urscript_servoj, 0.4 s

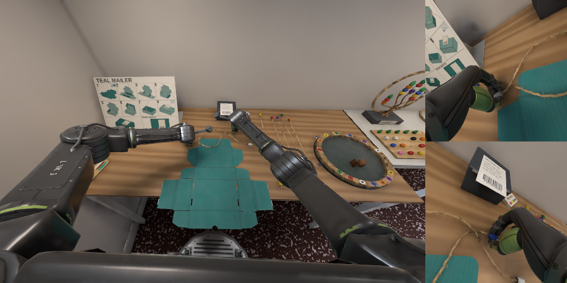R joints 56 3 -51 43 10 -62 56, 682 -105 817, 2 -1 -100, 95 -30 2, 13, tips 15 31 125, 24 59 126, 6 59 126, -10 40 66, -21 39 59. L joints 74 26 -103 82 36 -67 98, 585 145 816, 3 0 -100, -93 -37 -3, 10, tips 15 -34 125, 24 -58 126, 6 -59 125, -10 -43 56, -22 -42 51. Torso joints 452. Base. Head 2 50. Camera 102 3 1417, 64 2 -77, 4 -100 0
servoj([0.9792, 0.0492, -0.8824, 0.7539, 0.1794, -1.0817, 0.9761]) # right
rq_move(221) # right
set_thumb([0.015, 0.031, 0.125]) # right
set_index([0.024, 0.059, 0.126]) # right
set_middle([0.006, 0.059, 0.126]) # right
set_ring([-0.010, 0.040, 0.066]) # right
set_little([-0.021, 0.039, 0.059]) # right
servoj([1.2866, 0.4581, -1.8052, 1.4260, 0.6206, -1.1725, 1.7107]) # left
rq_move(230) # left
set_thumb([0.015, -0.034, 0.125]) # left
set_index([0.024, -0.058, 0.126]) # left
set_middle([0.006, -0.059, 0.125]) # left
set_ring([-0.010, -0.043, 0.056]) # left
set_little([-0.022, -0.042, 0.051]) # left
set_torso([0.452])
set_base([0.000, 0.000, 0.0000])
set_head([0.0355, 0.8735])

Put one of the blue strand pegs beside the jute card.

servoj([0.9795, 0.0489, -0.8824, 0.7530, 0.1796, -1.0813, 0.9759]) # right
rq_move(255) # right
set_thumb([0.016, 0.044, 0.121]) # right
set_index([0.023, 0.054, 0.123]) # right
set_middle([0.006, 0.055, 0.123]) # right
set_ring([-0.010, 0.040, 0.063]) # right
set_little([-0.020, 0.039, 0.056]) # right
servoj([1.2862, 0.4576, -1.8055, 1.4247, 0.6203, -1.1719, 1.7107]) # left
rq_move(255) # left
set_thumb([0.016, -0.047, 0.121]) # left
set_index([0.022, -0.052, 0.123]) # left
set_middle([0.005, -0.055, 0.123]) # left
